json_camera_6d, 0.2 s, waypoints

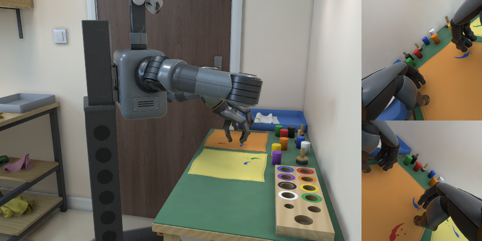R 225 74 1357, 6 97 25, 99 -2 -13, 28, tips 17 25 123, 26 69 125, 6 69 125, -15 70 121. L 274 31 1517, 4 97 25, -95 -4 32, 28, tips 17 -25 123, 26 -70 125, 6 -69 124, -15 -70 121. Base. Camera 1220, -1 -97 -26
{"right": {"position": [0.225, 0.074, 1.357], "rotation": [0.124, -0.255, 0.959, 0.991, -0.023, -0.134], "gripper": 0.028, "thumb": [0.017, 0.025, 0.123], "index": [0.026, 0.069, 0.125], "middle": [0.006, 0.069, 0.125], "ring": [-0.015, 0.070, 0.121]}, "left": {"position": [0.274, 0.031, 1.517], "rotation": [-0.319, 0.250, -0.914, -0.947, -0.044, 0.318], "gripper": 0.028, "thumb": [0.017, -0.025, 0.123], "index": [0.026, -0.070, 0.125], "middle": [0.006, -0.069, 0.124], "ring": [-0.015, -0.070, 0.121]}, "base": [0.000, 0.000, 0.000]}

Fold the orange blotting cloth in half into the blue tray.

{"right": {"position": [0.225, 0.074, 1.357], "rotation": [0.128, -0.256, 0.958, 0.991, -0.016, -0.136], "gripper": 0.028, "thumb": [0.017, 0.025, 0.124], "index": [0.026, 0.069, 0.125], "middle": [0.006, 0.069, 0.125], "ring": [-0.015, 0.069, 0.121]}, "left": {"position": [0.274, 0.031, 1.517], "rotation": [-0.319, 0.250, -0.914, -0.947, -0.045, 0.318], "gripper": 0.028, "thumb": [0.017, -0.025, 0.123], "index": [0.026, -0.070, 0.125], "middle": [0.006, -0.069, 0.124], "ring": [-0.015, -0.070, 0.121]}, "base": [0.000, 0.000, 0.000]}
